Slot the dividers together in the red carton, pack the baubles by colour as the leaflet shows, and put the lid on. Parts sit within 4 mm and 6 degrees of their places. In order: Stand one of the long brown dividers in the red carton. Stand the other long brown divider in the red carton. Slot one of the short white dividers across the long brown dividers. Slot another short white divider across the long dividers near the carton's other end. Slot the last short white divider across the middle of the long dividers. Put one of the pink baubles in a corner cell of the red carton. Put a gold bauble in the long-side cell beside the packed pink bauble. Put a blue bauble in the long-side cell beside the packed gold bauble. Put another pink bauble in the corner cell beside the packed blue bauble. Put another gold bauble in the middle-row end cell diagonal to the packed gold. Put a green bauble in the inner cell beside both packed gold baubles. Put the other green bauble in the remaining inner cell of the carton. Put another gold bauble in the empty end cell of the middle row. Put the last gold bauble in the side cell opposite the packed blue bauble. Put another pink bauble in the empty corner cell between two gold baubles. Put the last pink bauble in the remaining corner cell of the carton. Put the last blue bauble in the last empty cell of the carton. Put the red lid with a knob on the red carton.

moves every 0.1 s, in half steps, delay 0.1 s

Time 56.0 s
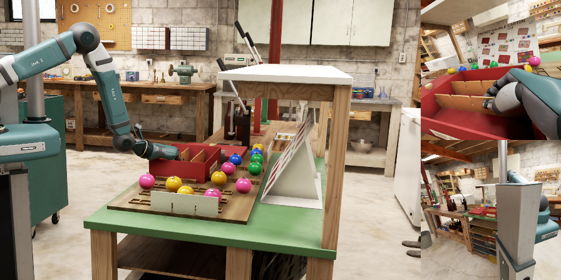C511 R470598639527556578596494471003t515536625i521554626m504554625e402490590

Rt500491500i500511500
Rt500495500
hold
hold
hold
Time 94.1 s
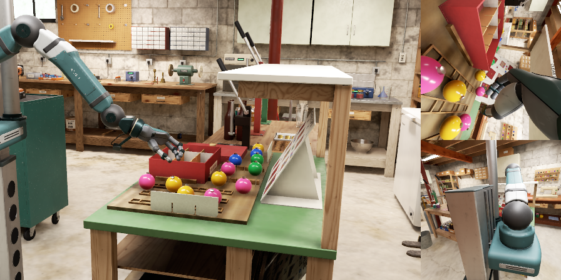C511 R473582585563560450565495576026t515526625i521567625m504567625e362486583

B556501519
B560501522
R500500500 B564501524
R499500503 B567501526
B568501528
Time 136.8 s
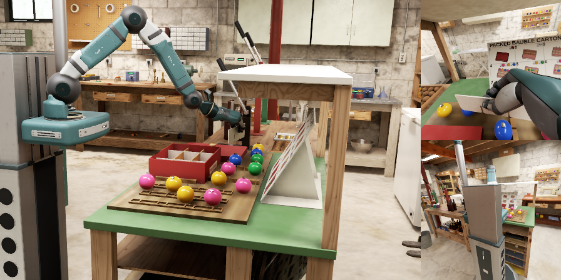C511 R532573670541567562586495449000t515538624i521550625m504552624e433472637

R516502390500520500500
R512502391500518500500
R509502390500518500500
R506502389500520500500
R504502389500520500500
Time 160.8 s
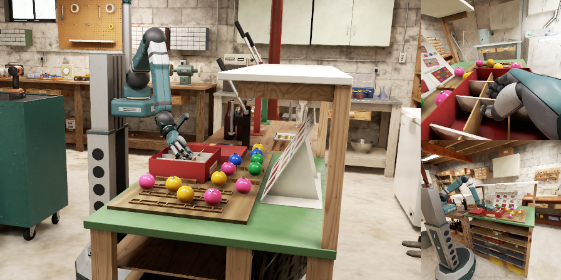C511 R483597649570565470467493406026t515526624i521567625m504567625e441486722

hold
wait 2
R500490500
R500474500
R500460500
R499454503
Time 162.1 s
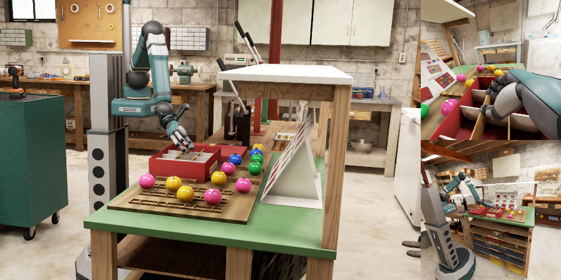C511 R483587649570565470467493406026t515526624i522567625m504567626e439478727

R510496497500496504500
R519492493500492512500
R527490491501486521500
R534488487502482527500
R540486485500478528500
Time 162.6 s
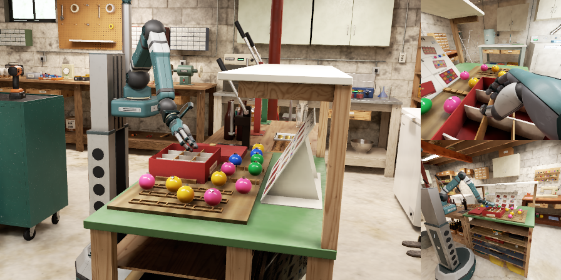C511 R489586647563574477477489403026t515526624i522567625m504567626e440477729

R540484485498478529500
R540484485500476528500
R540486485500476528500
R540486485500476528500
R541486487500474528500
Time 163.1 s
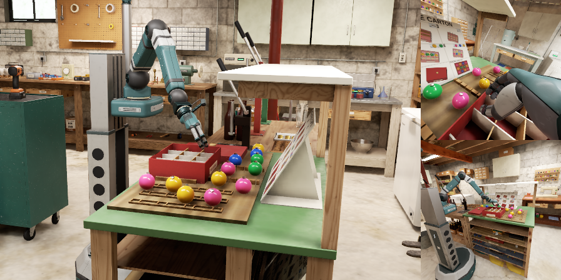C511 R499582643545589489503486401026t515526624i522567625m504567626e443477730

R541486487500474528500
R541488487499474526500
R541488487498474524500
R541486487500474523500
R541488487501474525500
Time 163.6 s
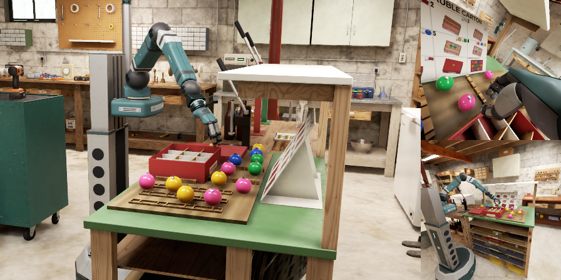C511 R509579640523597497531490405026t515526624i522567625m504567626e447481729

R541488487500472523500
R541490487500472523500
R538488489499474522500
R530490492500480516500
R522494494499486510500
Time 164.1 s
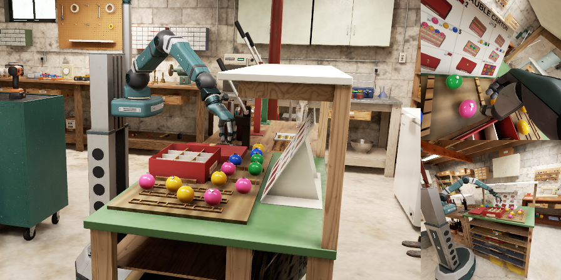C511 R519576637502600500554499416026t515526624i522567625m504567626e453489726

R512498497499492505500
hold
hold
hold
Rt500496502i499506502m501497497
Rt500484503i498518503m501484486
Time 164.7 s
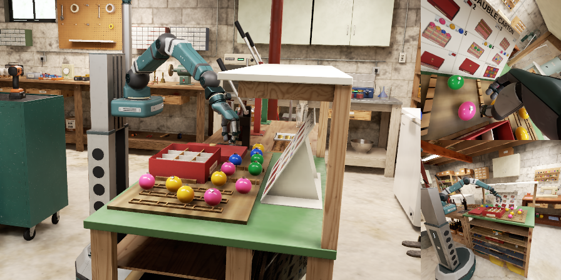C511 R520576636500600500557500418027t515526624i521568626m504566625e454491726

Rt500472501i495528501m502476467
Rt501468498i495530497m501482461
Rt501475496i496522495m501492465
Rm501499483
Ri499504499m501499493
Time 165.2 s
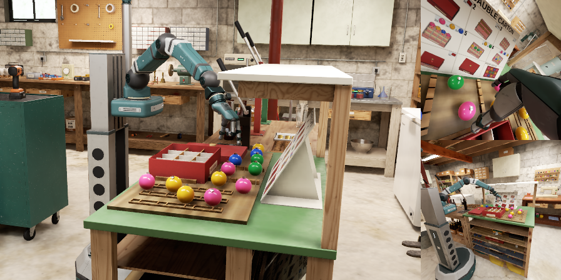C511 R520576636500600500557500418069t516490624i516604624m506543578e454491726

Rm500500496
hold
hold
R498516501t500511502i500495502
R498534501499500498500t500517502i500489502
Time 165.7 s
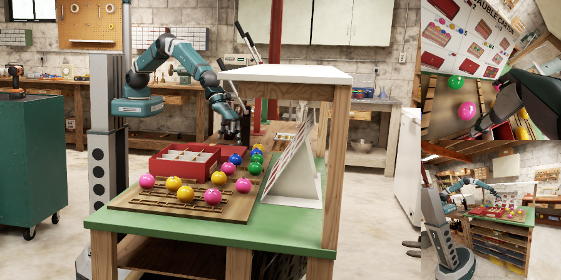C511 R520577637500600500557500418070t516489623i515604624m506543574e454491725

R498556501496500498500t500516501i500489501
R498566501496500498500t500512500i500488500
R497560502t500510500i500490500
R498542501499500498500t499514500i499489500
R498522501t500514500i500488500
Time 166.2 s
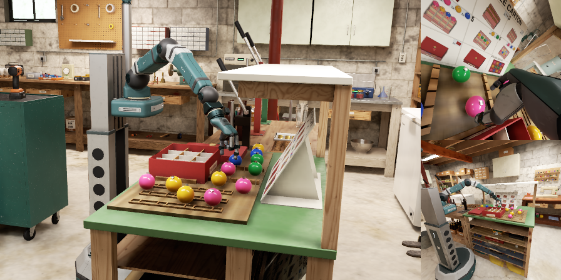C511 R520592637501600498557497418038t516511625i515586626m506543574e456497723

R500506500499500498500t500511500i500489500
Rt500509500i500489500
Rt500508500i500488500
Rt500501499i500495499
Rt500503500i500495500
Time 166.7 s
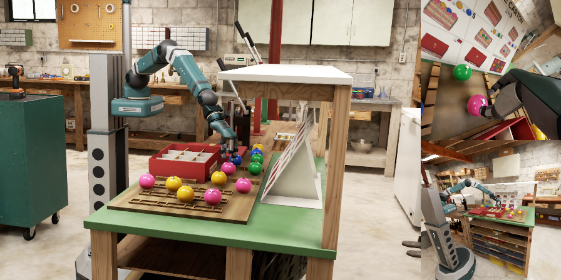C511 R520593637502600497556497417016t515526625i515569626m506543574e456498723

Rt500503499i500495499
Rt501510498i501490498m500500497
Rt500502500i500498500m500501500
Rt500502500i500498500m500500499
R500508500t499500501i499499501m500500502
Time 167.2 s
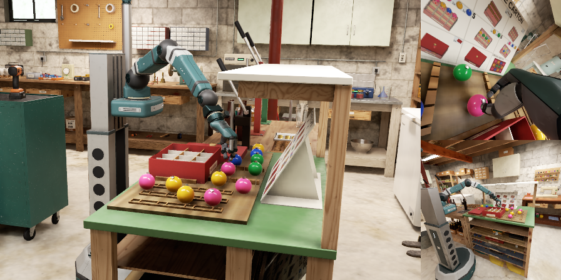C511 R520593637502600497556497417009t516530624i516564625m506544573e456498723

R502514499t500502501
R502514499t500503500i500497500
R500510500t500504500i501496500
R500504500t500505500i501496500
R500502500i500496500
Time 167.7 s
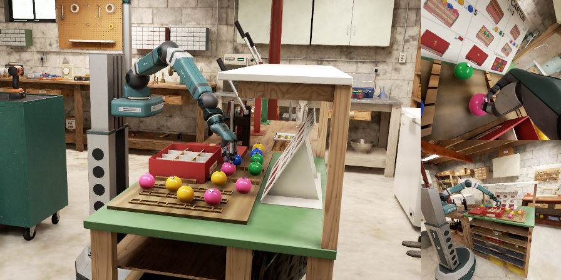C511 R520596636502600497556497417004t515533624i516561626m506543574e456499722

Rt500505500i499500500
Rt500503499i500497499
Rt500505498i501494498m500500497
R500504500
Rt500506498i501493498m500500497
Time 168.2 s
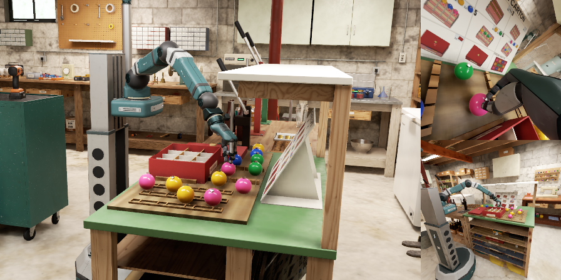C511 R520596636502600497556497417002t515534624i516559625m506543572e456499722

Rm500500497
Rm500500497
Rm500500497
hold
Rm500500497
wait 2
R498502501
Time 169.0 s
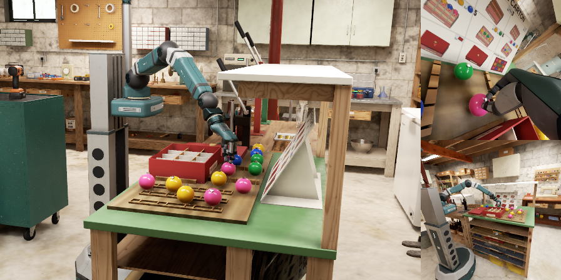C511 R520595636502600497556496417001t515535624i516558625m506544567e456499722

hold
R500496500
R500480500
R500458500
R499430503
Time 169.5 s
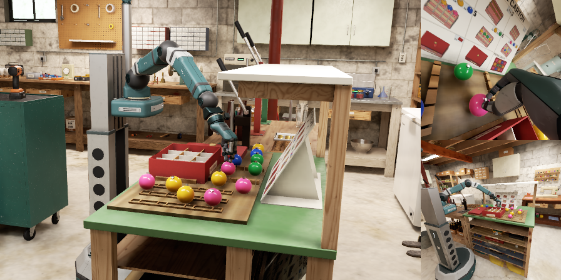C511 R520593637502600497556497417001t515535624i516558625m506544566e456497723

R498408504
R495396508
R494394513
R490396522
R484402532
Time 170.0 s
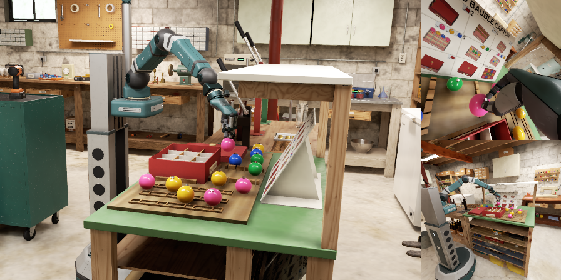C511 R519567639502600497556496418001t515535624i516558625m506544566e451481731

R476414549501498502500
R469432565
R461460579501498502500
R457486588501498502500
R464500577501498502500
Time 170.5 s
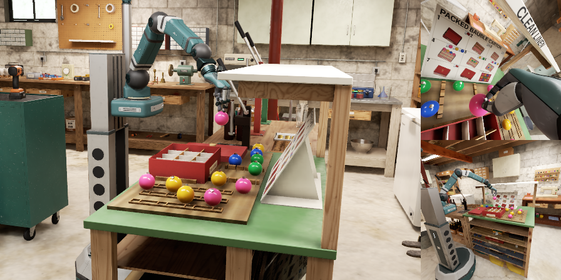C511 R510549656502600497558496419001t515535624i516558625m506544566e441463747

R472510558501498502500
R481540542
R487570529
R492592518
R495602512
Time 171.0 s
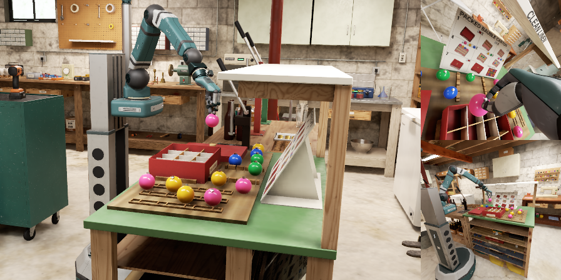C511 R504559668502600497559497419001t515535624i516558625m506544566e439461750

R496606509500500500500
R497604506
R499596503
R498584501
R498558501
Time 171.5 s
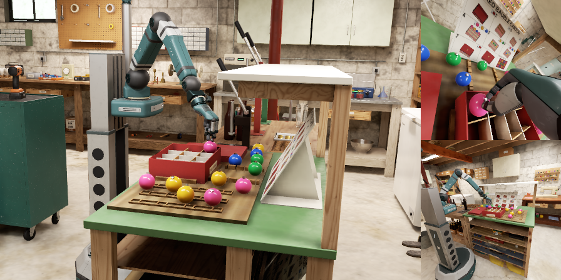C511 R503587670502600498559497419001t515535624i516558625m506544566e447471739

R500534500500500500500
R500516500
hold
hold
hold
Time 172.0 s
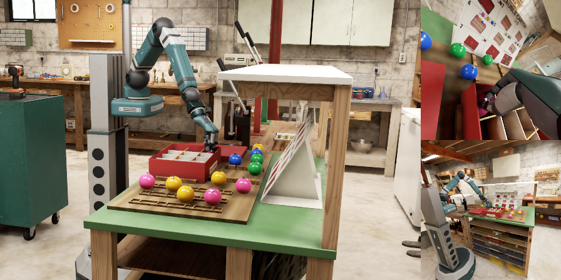C511 R503594670502600498559497419001t515535624i516558625m506544566e449474737

hold
Rt501504499i501496499
Rt500501500i500499500
Rt500499500i500501500
Rt500497500i499503500
Rt500495500i499505500
Rt500494500i499507500m500500502
